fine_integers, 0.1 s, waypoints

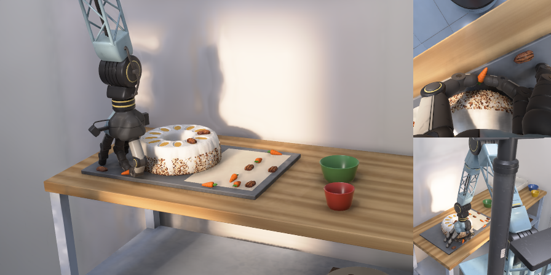R 609 20 18, 1 1 -100, 14 99 1, 10, tips 0 -20 158, 30 114 165, 0 13 160, -30 116 164. Base. Camera -303 -1434 669, 60 74 -32, 76 -64 -6
60852,2050,1761,2201,31296,178,1031,0,-2038,15784,3034,11420,16505,0,1323,16015,-3035,11615,16420,0,0,0

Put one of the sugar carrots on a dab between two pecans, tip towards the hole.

60715,3748,1647,1108,31376,46,641,0,-1954,15700,3034,11224,16672,0,1051,15901,-3034,11415,16520,70,0,1
